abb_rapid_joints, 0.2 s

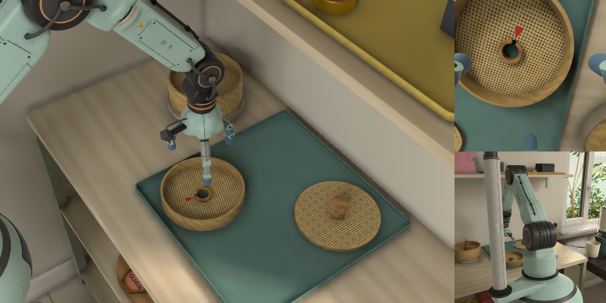R joints 6 38 98 2 39 -70, 511 -55 104, -1 1 -100, 46 89 0, 133, tips 0 -75 147, 64 37 147, -64 37 146. Torso joints 309. Base. Camera -1 -855 1122, 40 55 -73, 81 -59 0
MoveAbsJ [6.3,38.2,98.1,1.6,39.1,-70.0], vmax, fine, tool0;
g_MoveTo 132.8;
Set_thumb [0.0,-74.6,146.7];
Set_index [64.4,37.2,146.6];
Set_middle [-64.2,37.2,146.4];
Set_torso [308.8];
Set_base [0.0,0.0,0.0];

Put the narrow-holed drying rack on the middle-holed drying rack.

MoveAbsJ [9.2,38.5,101.6,1.5,35.7,-70.7], vmax, fine, tool0;
g_MoveTo 133.3;
Set_thumb [0.0,-74.3,147.0];
Set_index [64.5,37.3,146.5];
Set_middle [-64.5,37.5,146.3];
Set_base [-0.1,0.0,0.0];
